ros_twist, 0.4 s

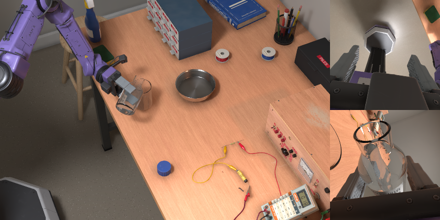R 312 -555 138, -39 -92 -6, -15 0 99, 71. L 490 -8 517, 0 0 -100, 0 -100 0, 94. Camera -813 -1133 1551, 60 24 -76, 35 -94 -2

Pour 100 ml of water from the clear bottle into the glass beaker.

right_twist: {linear: {x: 0.000, y: 0.001, z: 0.004}, angular: {x: 0.01, y: 0.21, z: 0.00}}
right_gripper: {position: 0.063}
left_twist: {linear: {x: 0.000, y: 0.000, z: 0.000}, angular: {x: 0.00, y: 0.00, z: 0.00}}
left_gripper: {position: 0.094}
